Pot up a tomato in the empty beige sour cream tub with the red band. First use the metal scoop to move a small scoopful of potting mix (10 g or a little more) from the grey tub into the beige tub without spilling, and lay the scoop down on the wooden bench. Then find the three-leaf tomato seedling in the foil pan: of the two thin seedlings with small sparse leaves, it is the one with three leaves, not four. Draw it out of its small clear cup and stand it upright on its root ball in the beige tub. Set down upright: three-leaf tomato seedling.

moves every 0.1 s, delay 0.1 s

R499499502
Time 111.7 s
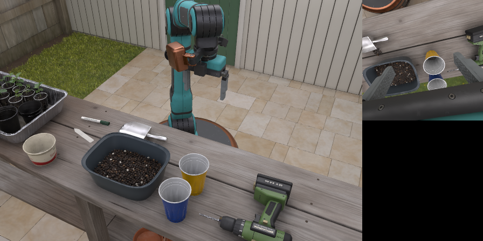C539 R516654475500600500589500454110

R498501503500502500500
R495505505500506501497
R490510508499512501500
R485516512499519502500
R480522516498525503500
R476528519499531504495
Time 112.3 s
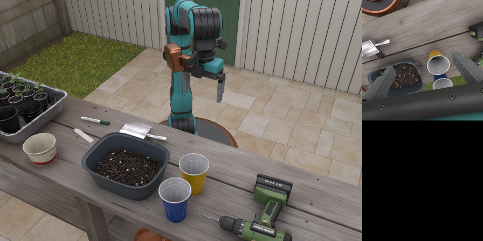C539 R514656477499600500584501445107

R473531521498534504500
R472532522499536504497
R471533522498537505500
R471533522499537505500
R471534523499537505500
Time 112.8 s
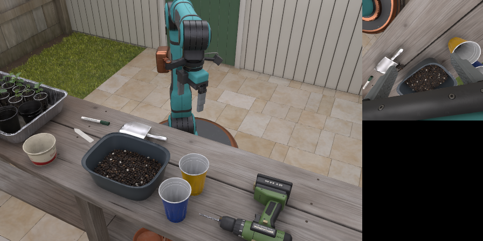C539 R504669484493600499551503414099

R471534523498537505495
R471534523498537505500
R472533523498537505497
R471535523499536504500
R471537523499535504495
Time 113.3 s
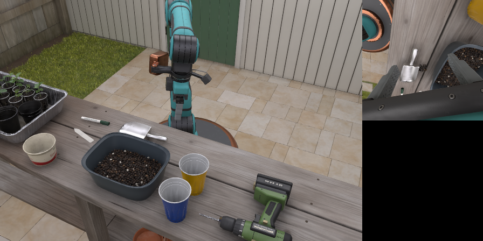C539 R494681492488599502507503400091

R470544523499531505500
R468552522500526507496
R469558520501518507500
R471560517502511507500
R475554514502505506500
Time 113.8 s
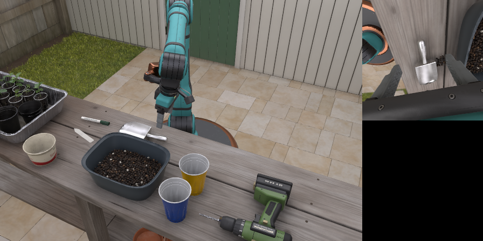C539 R481701501482598507462500407082

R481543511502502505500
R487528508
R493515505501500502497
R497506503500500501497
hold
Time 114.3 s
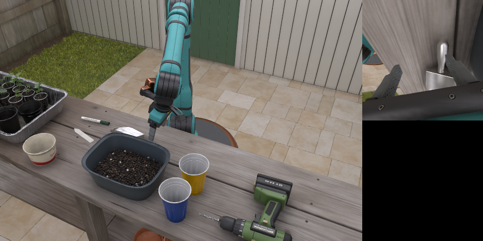C539 R473718505477597511458500409079

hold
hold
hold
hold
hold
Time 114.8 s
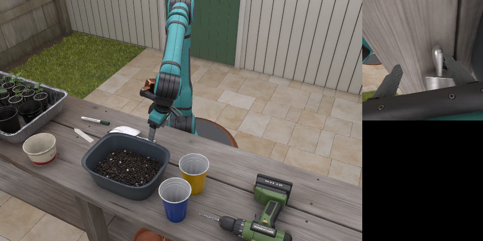C539 R473718505477597511458500409079

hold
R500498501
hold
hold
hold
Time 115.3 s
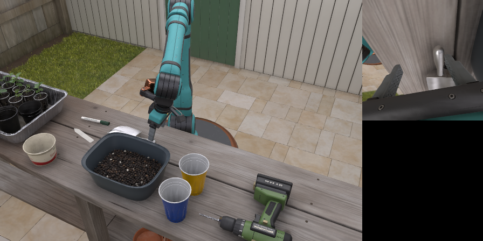C539 R473718505477597511458500409079

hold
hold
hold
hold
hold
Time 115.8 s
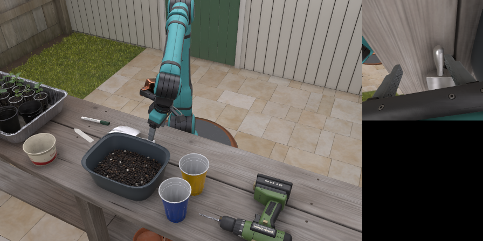C539 R473718505477597511458500409079

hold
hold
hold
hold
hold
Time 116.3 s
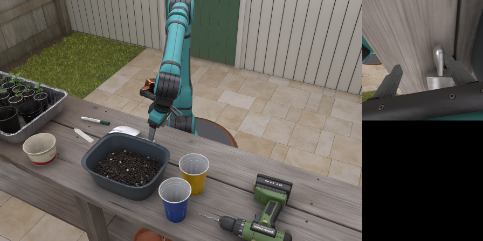C539 R473718505477597511458500409079

R496499500500501503496
R491499497501501507486
R483501494501502513500
R477502492501503518486
R473506492501503520500
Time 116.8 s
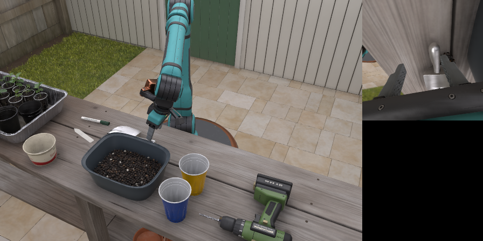C539 R470718504469594512457497410055

R472510494501503519489
R474516499501502513500
R478519504501501507494
R483518507
R487515507
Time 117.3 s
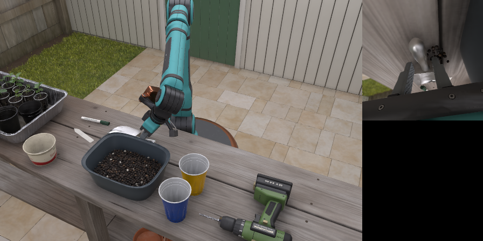C539 R460724503452586515455490411034

R491510506
hold
hold
hold
hold
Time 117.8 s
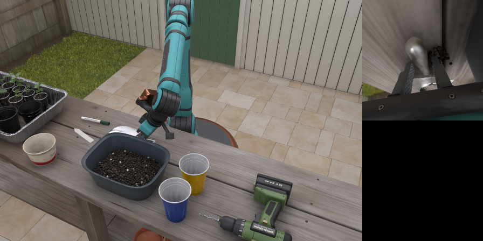C539 R457727504452586515455490411034

hold
R501499501500500500466
hold
hold
R500499501
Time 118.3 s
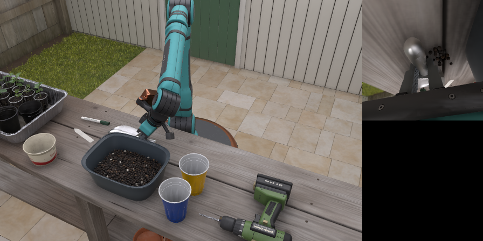C539 R457727504452586515455490411017

R500497501
R500487501
R500474500
R501454499499500500500
R502437495498500498500
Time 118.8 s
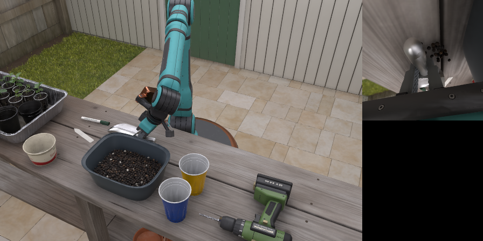C539 R457724504452586515455490411017

R506427484496500493500
R510425470493499486500
R515431454489499478500
R519437442486498472500
R522442434484498468500
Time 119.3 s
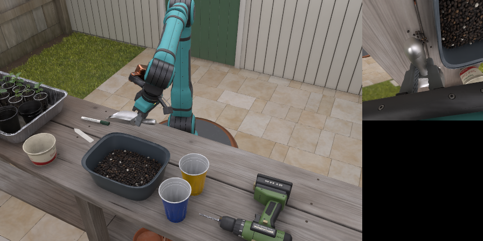C539 R460696494467594507454490412017

R524444430484498467500
R525444429483498466500
R524445430483498465500
R520450435483498465500
R514459444483498465500
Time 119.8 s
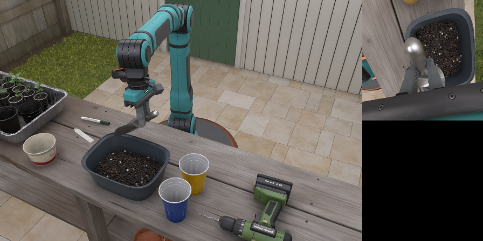C539 R469675467511598486452492412017

R500478464483499465500
R487496483483500465500
R477510499485500468500
R474517508487501472500
R477516509490501478500
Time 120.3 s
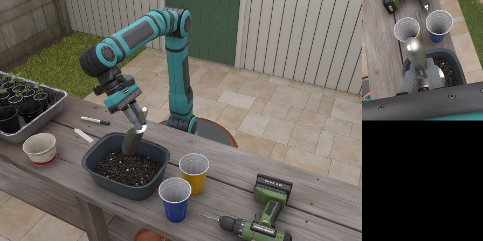C539 R468670455553578466451496413017

R483513508493501485500
R490507505496500491500
R495503503498500496500
hold
hold
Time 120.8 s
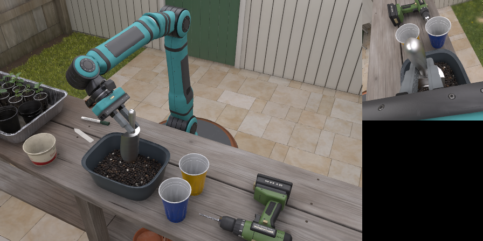C539 R462674457565565460450497413017

hold
R501509501
R501520501
R501531501
R500536501
R499537502
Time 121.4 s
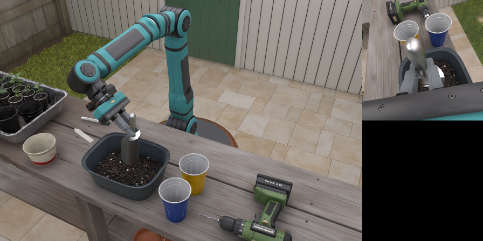C539 R462679457565564460450497413017

R497533503
R492523505501500501500
R487513507502500503500
R485507508503500505500
R486504507503500507500
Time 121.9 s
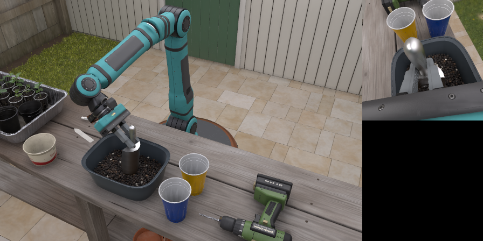C539 R460691458565565460450497413017

R493504504505500511500
R502505500506500515500
R510506497508500518500
R513506495509500520500
R514504494510500522500
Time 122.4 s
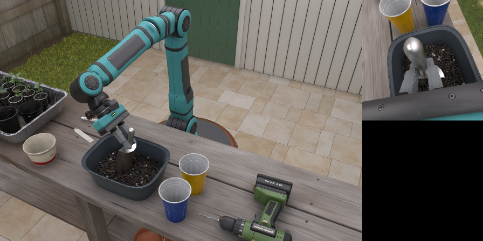C539 R458693459555576465451496413017

R515501494510500524500
R516493494510500525500
R518487494511500526500
R519485493511500527500
R519487493511500527500
